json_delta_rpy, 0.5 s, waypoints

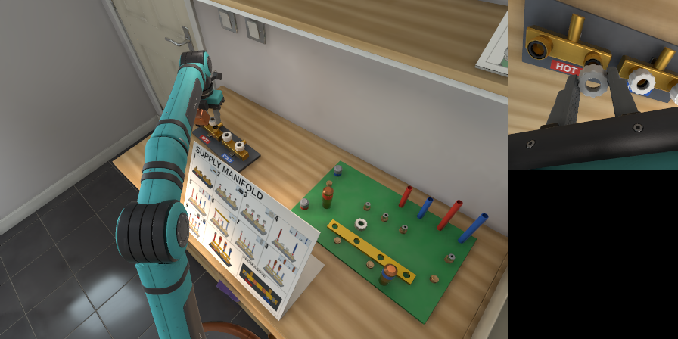R 610 609 112, 0 0 -100, 54 -84 0, 33. Base. Camera 269 -177 833, 32 54 -78, 76 -64 -13

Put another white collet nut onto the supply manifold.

{"arm": {"position": {"x": 1.7, "y": 0.7, "z": -20.3}, "grip": 0.21}}
